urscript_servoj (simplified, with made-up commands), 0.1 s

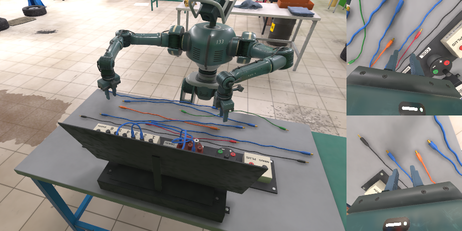R joints 106 64 -108 79 91 -93 -51, 480 -471 135, -8 -13 -99, -91 42 1, 32. L joints 106 27 -108 86 104 -88 -9, 500 149 142, -6 12 -99, 89 45 0, 32. Torso joints 436. Base. Camera 1279 110 779, -73 -20 -65, -27 96 1
right: servoj([1.8460, 1.1118, -1.8886, 1.3874, 1.5911, -1.6317, -0.8876])
right: rq_move(181)
left: servoj([1.8586, 0.4788, -1.8912, 1.4943, 1.8185, -1.5437, -0.1484])
left: rq_move(181)
set_torso([0.436])
set_base([0.000, 0.000, 0.0000])

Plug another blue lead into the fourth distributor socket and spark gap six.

right: servoj([1.8250, 1.0509, -1.9248, 1.3887, 1.4990, -1.6455, -0.9151])
left: servoj([1.8554, 0.4479, -1.9333, 1.5400, 1.7919, -1.6159, -0.1627])
